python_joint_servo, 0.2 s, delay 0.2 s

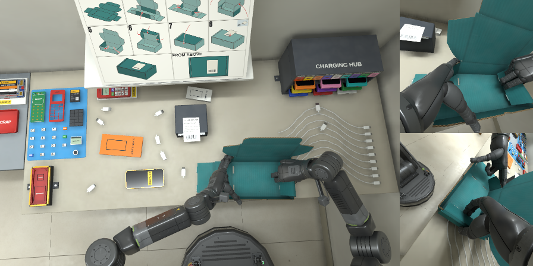R joints 53 35 -38 89 74 -97 -52, 486 -203 864, 0 -23 -97, 2 97 -23, 36, tips 16 26 126, 23 77 124, 7 77 124, -9 31 89, -21 41 51. L joints 68 38 -85 108 39 -40 110, 485 -19 870, -6 -77 -64, -98 -6 17, 96, tips 11 33 112, 28 -142 99, 4 -149 106, -9 -33 68, -20 -34 62. Torso joints 267. Base. Camera 421 124 1984, 22 -1 -98, -6 -100 0
right.servo_j([0.925, 0.605, -0.658, 1.558, 1.296, -1.695, -0.908])
right.gripper.move(0.036)
right.move_thumb(0.016, 0.026, 0.126)
right.move_index(0.023, 0.077, 0.124)
right.move_middle(0.007, 0.077, 0.124)
right.move_ring(-0.009, 0.031, 0.089)
right.move_little(-0.021, 0.041, 0.051)
left.servo_j([1.193, 0.669, -1.489, 1.892, 0.674, -0.693, 1.921])
left.gripper.move(0.096)
left.move_thumb(0.011, 0.033, 0.112)
left.move_index(0.028, -0.142, 0.099)
left.move_middle(0.004, -0.149, 0.106)
left.move_ring(-0.009, -0.033, 0.068)
left.move_little(-0.020, -0.034, 0.062)
torso.move(0.267)
base.move(0.000, 0.000, 0.000)

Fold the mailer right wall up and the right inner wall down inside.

right.servo_j([0.921, 0.603, -0.660, 1.550, 1.298, -1.693, -0.911])
right.gripper.move(0.020)
right.move_thumb(0.015, 0.033, 0.124)
right.move_index(0.023, 0.075, 0.125)
right.move_middle(0.006, 0.074, 0.122)
right.move_ring(-0.010, 0.032, 0.094)
left.servo_j([1.192, 0.663, -1.490, 1.879, 0.669, -0.685, 1.913])
left.move_thumb(0.009, 0.025, 0.116)
left.move_index(0.026, -0.139, 0.102)
left.move_ring(-0.010, -0.033, 0.066)
left.move_little(-0.019, -0.034, 0.061)
